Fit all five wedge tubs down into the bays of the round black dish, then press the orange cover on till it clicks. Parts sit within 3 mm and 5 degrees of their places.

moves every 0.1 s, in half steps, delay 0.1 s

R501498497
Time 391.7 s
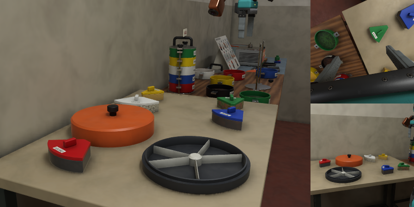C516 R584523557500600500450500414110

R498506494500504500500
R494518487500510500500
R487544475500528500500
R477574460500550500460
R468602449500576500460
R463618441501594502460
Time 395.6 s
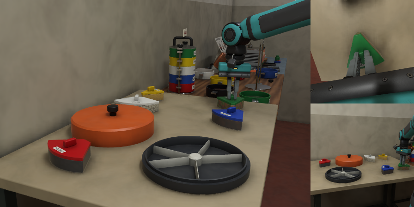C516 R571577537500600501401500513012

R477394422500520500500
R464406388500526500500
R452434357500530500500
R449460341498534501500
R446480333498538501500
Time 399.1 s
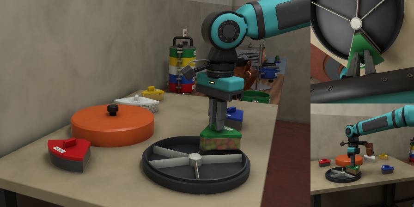C516 R536570434500600500444500583012

R503534501
R503532501
R503524501
R503518501
hold
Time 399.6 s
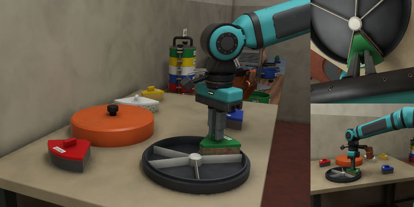C516 R536576434501600500444500583012

hold
hold
R502500499500500500524
hold
hold
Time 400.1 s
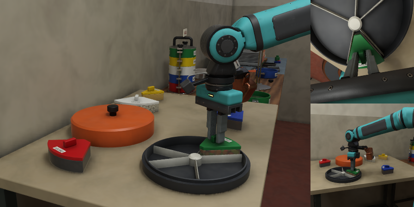C516 R536577434501600500444500583030

hold
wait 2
R501482502
R500466507
R485446533500494500500
R468438565500486500500
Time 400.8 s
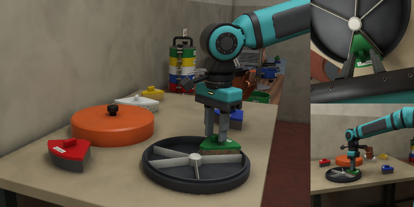C516 R536575434501600500444500583036

R448446601500478500500
R435460629500472500500
R427476646501468502500
R422486654501464502500
R421492656501460502500
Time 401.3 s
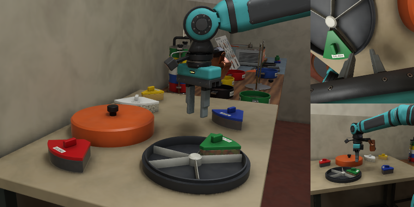C516 R525566455501600500432501573036

R421496656501458502500
R423498655501456502500
R423498655501456502500
R423498655503456501500
R422498658503456501500
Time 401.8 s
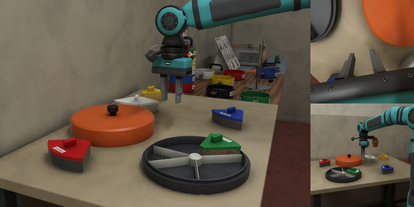C516 R510566484501600499414501551036

R421500656503456501500
R421500656501458502500
R421500656501460502500
R420502655501462502500
R426506649501468502500
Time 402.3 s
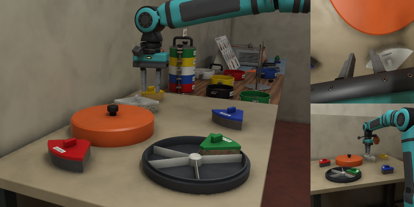C516 R494566514501600500403501525036

R432510635501472502500
R450518600501482502500
R469524563
R486522530
R496512509
